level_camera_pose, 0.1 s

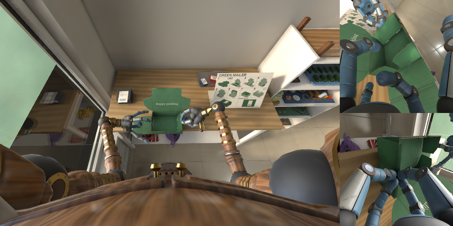R 101 904 416, -69 72 3, -53 -54 66, 7, tips 0 -13 171, 13 4 175, 2 13 176, -7 0 166. L -173 909 385, 93 34 8, 9 -1 -100, 195, tips 0 126 172, 60 0 178, 0 -109 179, 26 0 114. Base. Head -1 62. Camera 1836, 0 88 47, 100 0 0
R525726354431572503447446566007t500500500i500500500m500500500r500500500 L457727346593534508509499400195t500500500i500500500m500500500r500500500 B500500500 E500500

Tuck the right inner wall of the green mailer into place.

R525728354432573503447447566000t500506497i475496482m498473481r504499498 Lr499500499 E501500
